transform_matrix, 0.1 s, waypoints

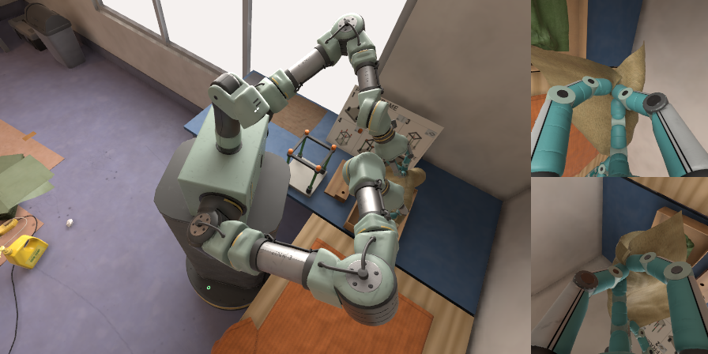R 527 -16 1191, 71 5 -71, -57 63 -53, 9, tips 0 4 145, 15 9 145, -14 8 144. L 548 144 1192, 70 -10 -70, 67 41 62, 8, tips 0 -1 146, 14 -10 145, -14 -10 145. Base. Camera 173 -427 1875, -5 53 -85, 97 21 7
right matrix: -0.415 -0.572 0.707 0.527 -0.776 0.629 0.053 -0.016 -0.475 -0.526 -0.705 1.191; gripper: 0.009; thumb: 0.000 0.004 0.145; index: 0.015 0.009 0.145; middle: -0.014 0.008 0.144
left matrix: -0.230 0.672 0.704 0.548 0.906 0.411 -0.096 0.144 -0.355 0.616 -0.703 1.192; gripper: 0.008; thumb: 0.000 -0.001 0.146; index: 0.014 -0.010 0.145; middle: -0.014 -0.010 0.145
base: 0.000 0.000 0.000

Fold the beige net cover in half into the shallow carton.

right matrix: -0.415 -0.572 0.707 0.529 -0.777 0.628 0.053 -0.016 -0.474 -0.527 -0.705 1.190; gripper: 0.007; thumb: 0.000 0.006 0.143; index: 0.011 0.007 0.143; middle: -0.013 0.007 0.143
left matrix: -0.231 0.673 0.703 0.550 0.906 0.412 -0.097 0.144 -0.354 0.614 -0.705 1.191; gripper: 0.004; thumb: 0.000 -0.007 0.143; index: 0.009 -0.005 0.142; middle: -0.011 -0.006 0.143
base: -0.001 0.000 0.000
